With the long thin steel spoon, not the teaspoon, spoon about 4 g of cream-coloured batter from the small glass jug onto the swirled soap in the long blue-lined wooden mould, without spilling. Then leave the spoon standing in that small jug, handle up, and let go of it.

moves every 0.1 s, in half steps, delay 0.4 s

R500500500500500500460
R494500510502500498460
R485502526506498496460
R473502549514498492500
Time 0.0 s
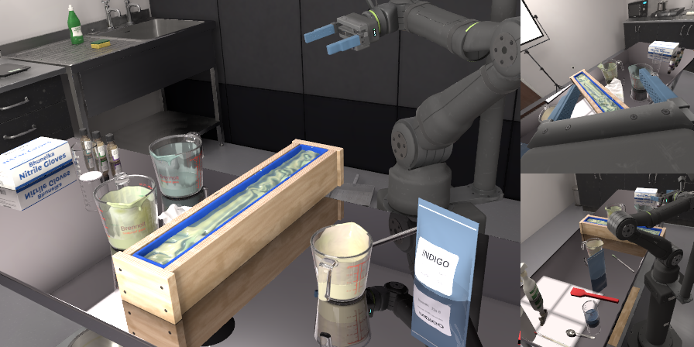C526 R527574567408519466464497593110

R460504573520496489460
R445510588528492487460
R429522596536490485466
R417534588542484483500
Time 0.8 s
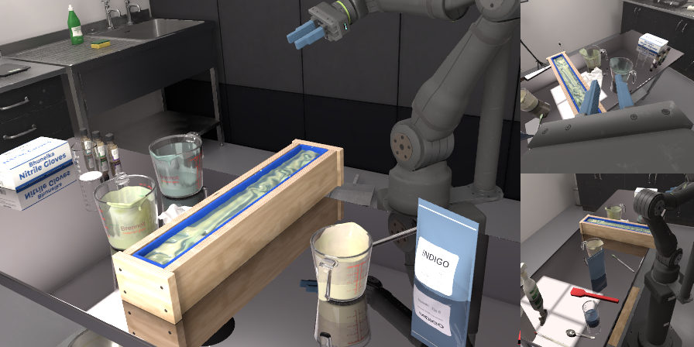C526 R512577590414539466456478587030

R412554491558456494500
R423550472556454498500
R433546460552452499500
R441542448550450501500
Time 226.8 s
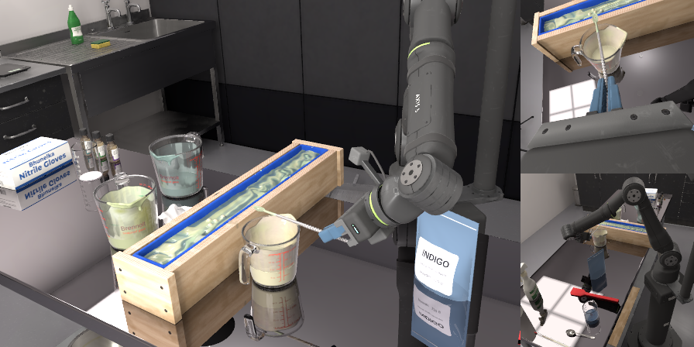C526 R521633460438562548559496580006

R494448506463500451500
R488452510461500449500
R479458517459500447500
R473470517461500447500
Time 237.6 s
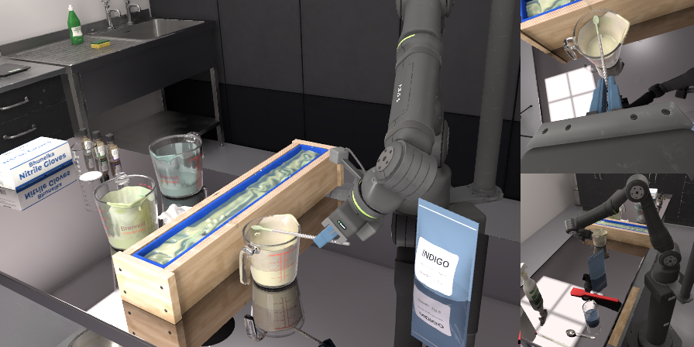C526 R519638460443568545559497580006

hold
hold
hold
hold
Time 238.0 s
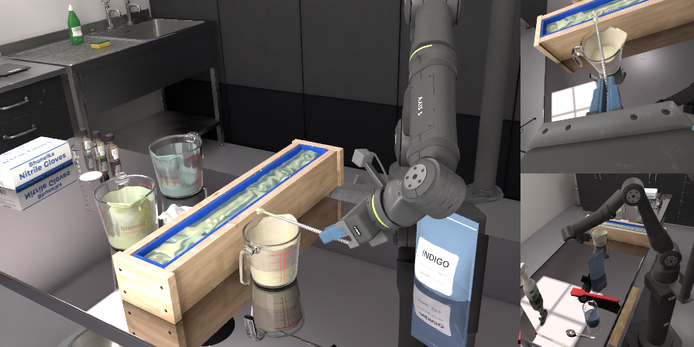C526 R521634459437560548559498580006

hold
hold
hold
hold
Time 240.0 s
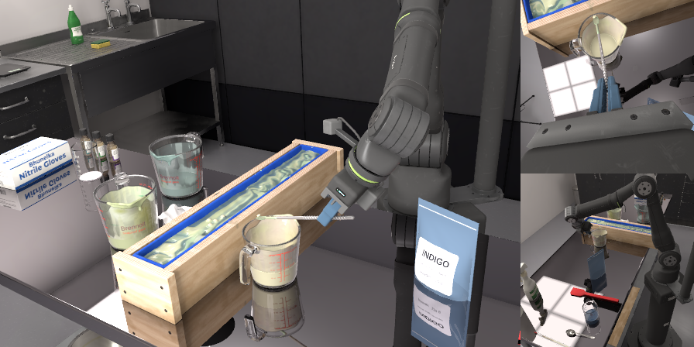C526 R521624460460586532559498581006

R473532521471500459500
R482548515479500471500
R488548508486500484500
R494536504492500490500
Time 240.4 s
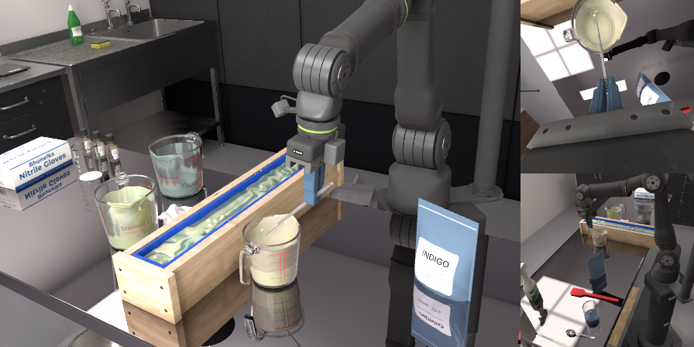C526 R516618463497600504558498582006

R498520502
R500512500506500504500
R510520492527500535500
R521530481550500565500
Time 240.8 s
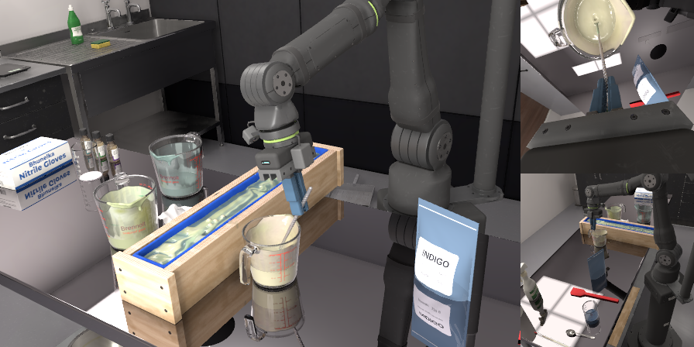C526 R511626467520597487557499582006

R539522469562500584500
R543512463563500590500
R535524473565498592500
R518534485562498586500
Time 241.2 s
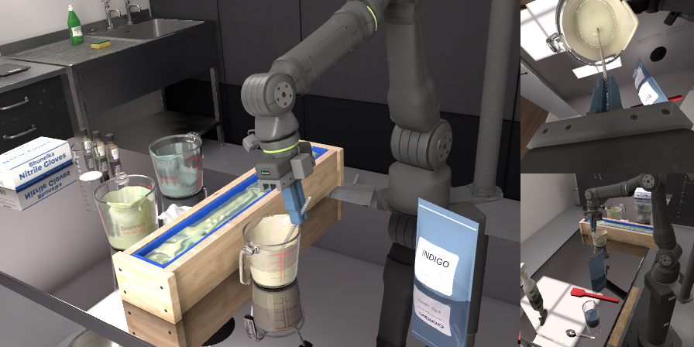C526 R511631467512599494558498582006

R512504492538498555500
R512468494
R508468498500500502500
hold
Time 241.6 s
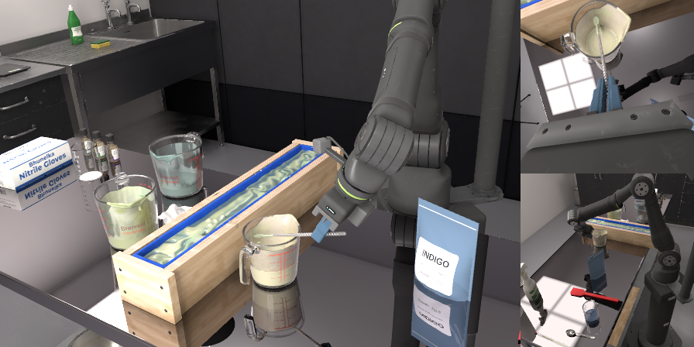C526 R519636461453579538559497581006

hold
R500500500
hold
hold
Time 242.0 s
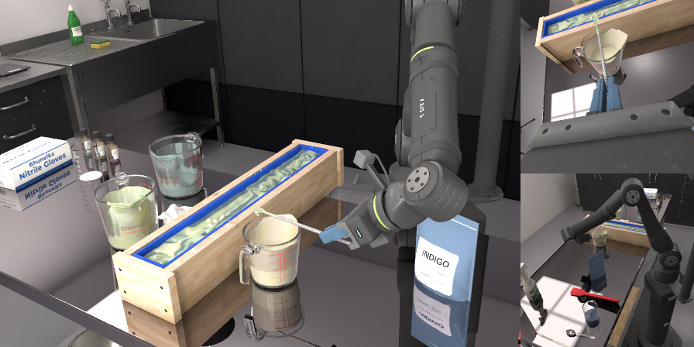C526 R521633459435559549559498581006

hold
hold
hold
hold
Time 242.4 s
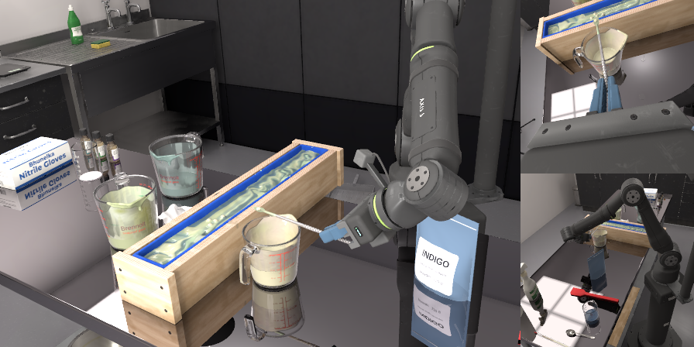C526 R521633459436559549559498581006

hold
hold
hold
R502490498494500492500
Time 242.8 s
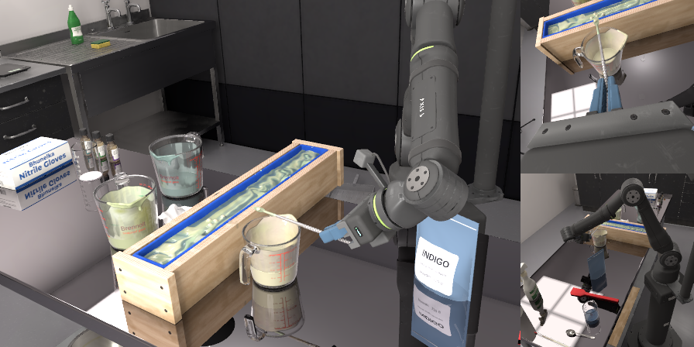C526 R521633459436559549559498581006

R502480498487500482500
R500466500475500467500
R498456500469500457500
R494448506463500451500
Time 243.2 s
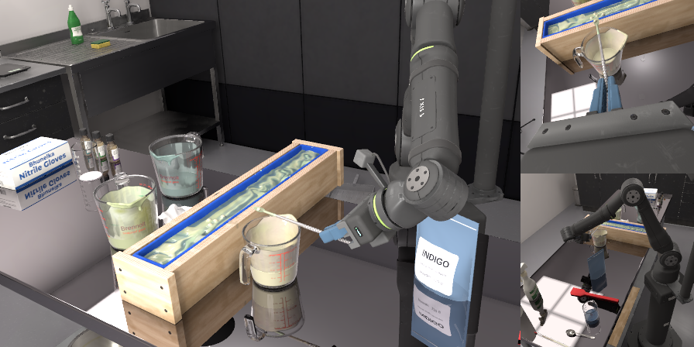C526 R521633459436559549559498581006

R486450510461500449500
R480460515461500449500
R473472517461500447500
R469490521461500447500
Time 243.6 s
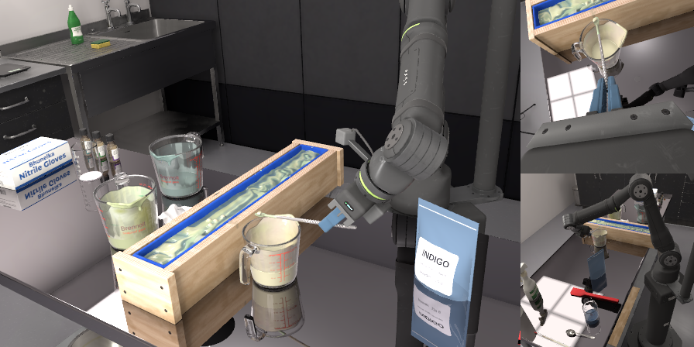C526 R521627459451578538559497581006

R467508525463500449500
R473532519469500459500
R480548515477500469500
R488548510487500482500
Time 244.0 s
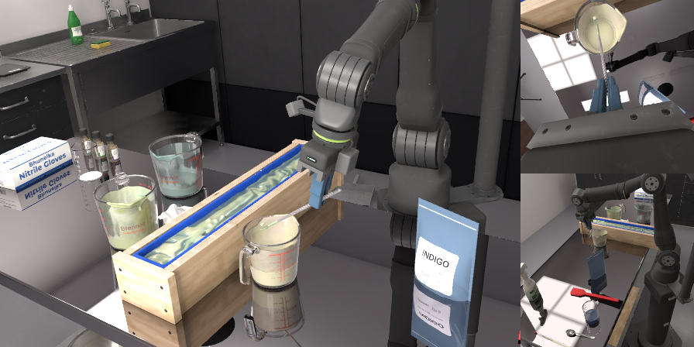C526 R517618462486598512558498582006

R494536506494500492500
R498522502
R500512498504500504500
R510520490525500533500
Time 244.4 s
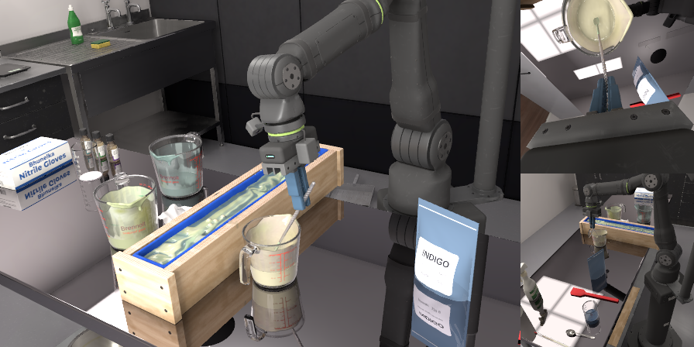C526 R511624466517598489557499582006

R523532481550500565500
R537522469562500584500
R543510463565500590500
R535522473565500592500
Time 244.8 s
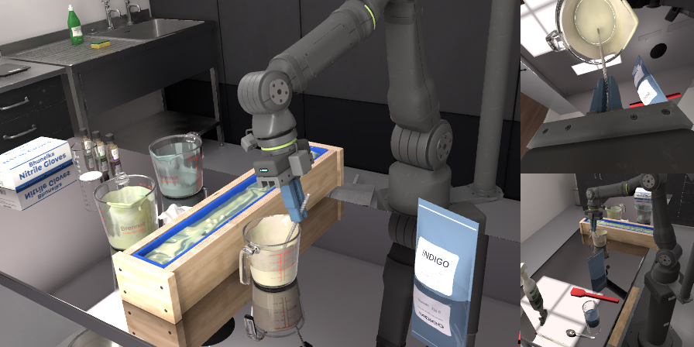C526 R511629467519597488557499582006

R518534487558498584500
R514506490538498555500
R512470492
R506470498
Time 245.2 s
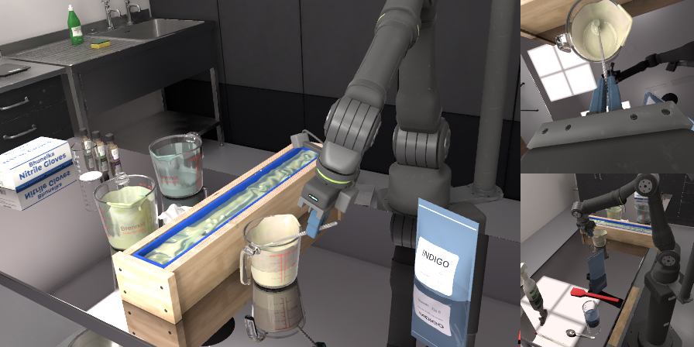C526 R517634462465589529559496581006

R502488500
hold
R500500500
hold
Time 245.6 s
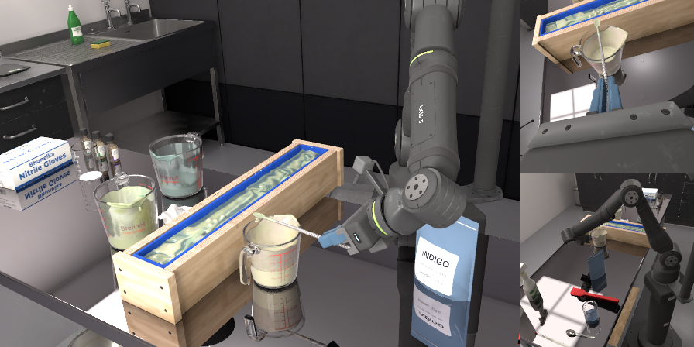C526 R521635459435558550559497580006

hold
hold
hold
hold
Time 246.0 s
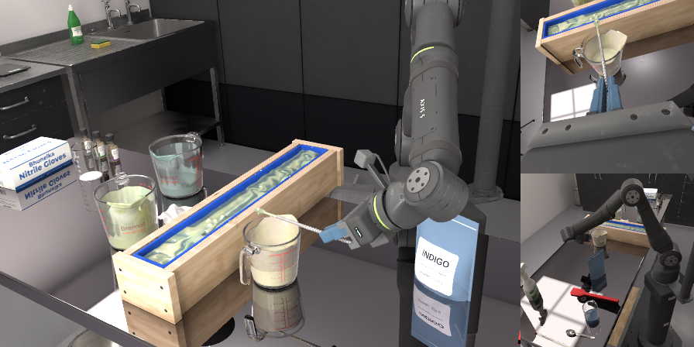C526 R521633459435558550559497580006

hold
hold
hold
hold
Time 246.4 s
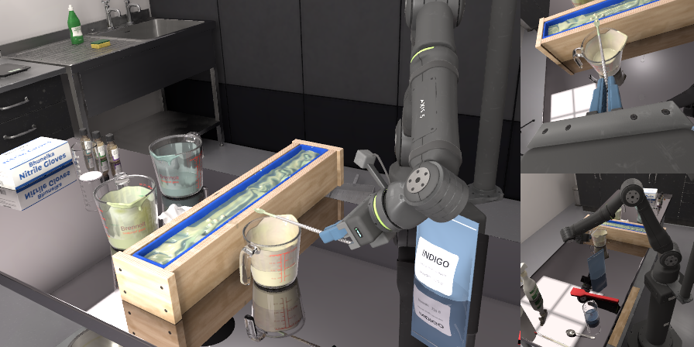C526 R521633459435558550559497580006

hold
R496498502500500502500
R490496506
R480496515500500502500
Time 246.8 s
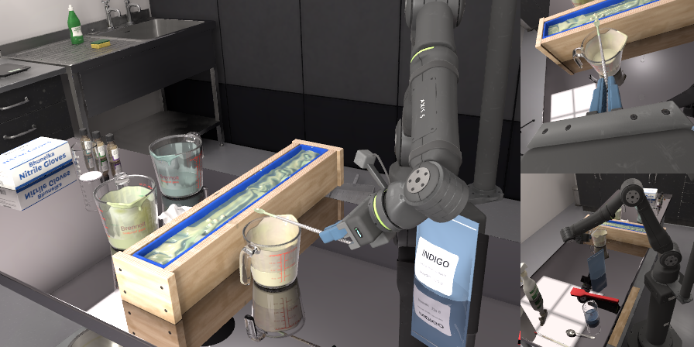C526 R521633459435558550559497580006

R469498523
R457498531
R447500537
R441500542
